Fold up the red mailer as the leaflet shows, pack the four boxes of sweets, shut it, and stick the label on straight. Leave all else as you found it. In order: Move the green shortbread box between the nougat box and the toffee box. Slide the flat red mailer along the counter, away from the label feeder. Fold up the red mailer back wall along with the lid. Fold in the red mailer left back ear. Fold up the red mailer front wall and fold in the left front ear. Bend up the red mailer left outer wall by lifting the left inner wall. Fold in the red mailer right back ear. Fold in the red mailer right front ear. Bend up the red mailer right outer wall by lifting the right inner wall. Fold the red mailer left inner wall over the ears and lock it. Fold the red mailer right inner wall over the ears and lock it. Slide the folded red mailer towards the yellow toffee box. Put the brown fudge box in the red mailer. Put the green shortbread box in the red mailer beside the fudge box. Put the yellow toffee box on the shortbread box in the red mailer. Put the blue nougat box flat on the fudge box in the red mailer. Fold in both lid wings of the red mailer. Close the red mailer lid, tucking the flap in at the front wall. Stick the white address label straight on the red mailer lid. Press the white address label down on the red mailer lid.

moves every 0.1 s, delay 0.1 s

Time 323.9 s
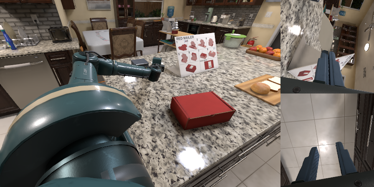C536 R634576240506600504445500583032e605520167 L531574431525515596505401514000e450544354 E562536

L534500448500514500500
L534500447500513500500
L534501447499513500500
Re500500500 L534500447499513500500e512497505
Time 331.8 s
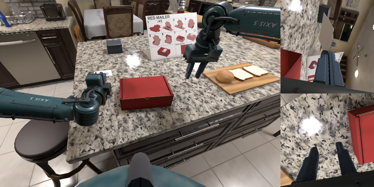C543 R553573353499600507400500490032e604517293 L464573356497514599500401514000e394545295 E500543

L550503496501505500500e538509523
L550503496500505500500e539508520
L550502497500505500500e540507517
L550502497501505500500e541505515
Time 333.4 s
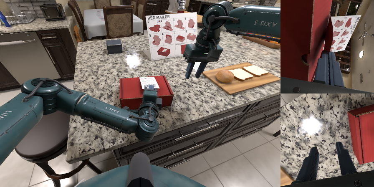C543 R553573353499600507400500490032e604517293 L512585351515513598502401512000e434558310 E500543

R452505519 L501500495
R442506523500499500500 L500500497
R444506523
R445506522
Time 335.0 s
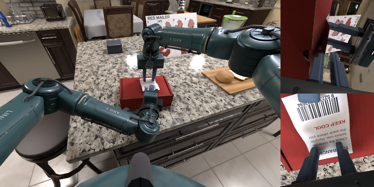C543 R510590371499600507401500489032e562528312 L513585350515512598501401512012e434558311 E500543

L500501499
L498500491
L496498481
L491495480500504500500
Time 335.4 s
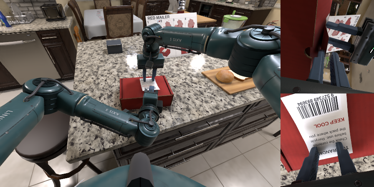C543 R510590371499600507401500489032e562528312 L512585347515512598501401512012e434558311 E500543

L485492484500509500506
L474488491500516501500e448476492
R500506500 L466485496500521501511e427465482
R500497498 L459486501498521501500e420462468
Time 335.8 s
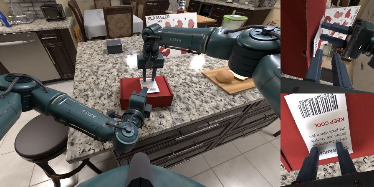C543 R510590371499600507401500489032e562528312 L501579340536512593505401511026e412549306 E500543

R501489495 L457488505497518502511e425466457
R502488486 L455490509497514502500e434470450
R503494477 L453493512496511503513
R503502480 L452494514495510503500
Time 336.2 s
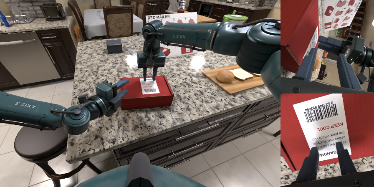C543 R510587366499600507401500489032e565525311 L484575342554516583509401513042e389538291 E500543

R502508487 L452495514495510503514
R500512494 L451495514495510503500
R500514498 L455495512496509503500
R500510500 L473497506497506502500
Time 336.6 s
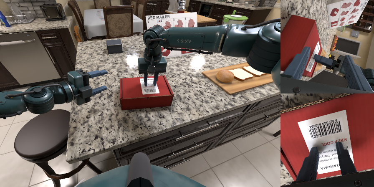C543 R511590361499600507401500489032e570524310 L463572349564524573516403518060e373535268 E500543

L492500502
hold
hold
hold
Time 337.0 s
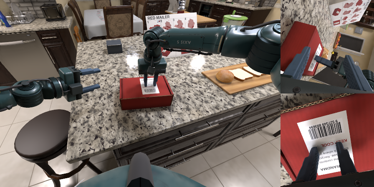C543 R511591361499600507401500489032e570525311 L459572350567526570518403519060e370535263 E500543

R500505500
R500497498
R501489495 L500500501
R502487486
R503494478
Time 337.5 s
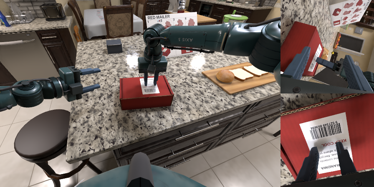C543 R511588359499600507401500489032e571524310 L459572350567526570518403519060e370535262 E500543

R502503480
R501509487
R500512494
R500513498
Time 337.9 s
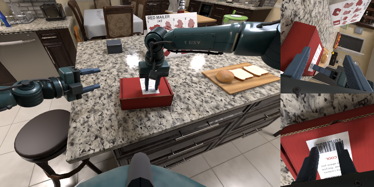C543 R512590351499600507401500489032e576522309 L459572350567526570518403519060e370535262 E500543

R500509500
hold
hold
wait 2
R501490500e500492498
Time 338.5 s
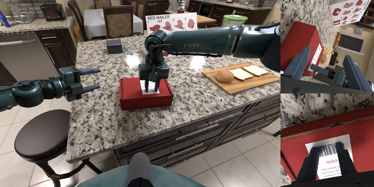C543 R512591352499600507401500489032e576523309 L459572350567526570518403519060e370535263 E500543

R503475500500500500506e503484495
R512467501
R524472500500500500517
R538479501
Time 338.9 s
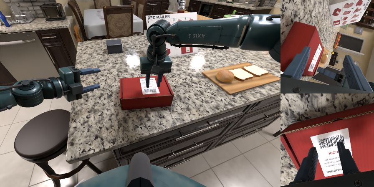C543 R515582352499600507401500489038e578518307 L459572350567526570518403519060e371535263 E500543

R547484501500500500513
R551486501
R552486501500500500512
R552486501e531496479
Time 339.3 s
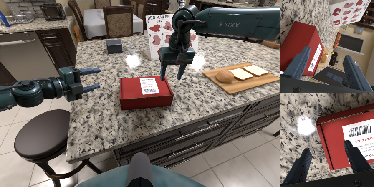C543 R534574352499600507401500489059e593516300 L459572350567526570518403519060e370535262 E500543

R548488501
R529493501
R510498500
hold
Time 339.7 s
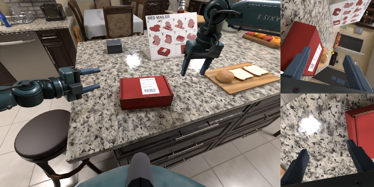C543 R553569353499600507401499489069e604516292 L459572350567526570518403519060e370535263 E500543

hold
hold
hold
hold
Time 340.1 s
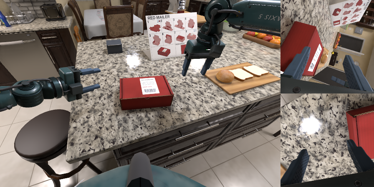C543 R553569352499600507401500489069e604515292 L459572350567526570518403519060e370535262 E500543

hold
hold
hold
hold
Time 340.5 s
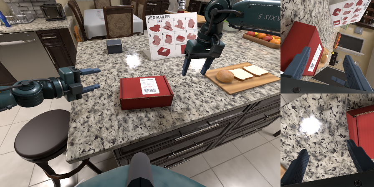C543 R553569352499600507401500489069e604515292 L459572350567526570518403519060e370535262 E500543

hold
hold
hold
hold
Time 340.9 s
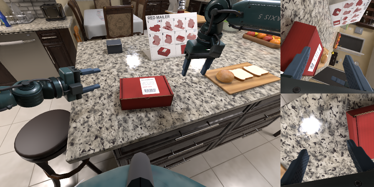C543 R553569352499600507401500489069e604515292 L459572350567526570518403519060e370535262 E500543

done
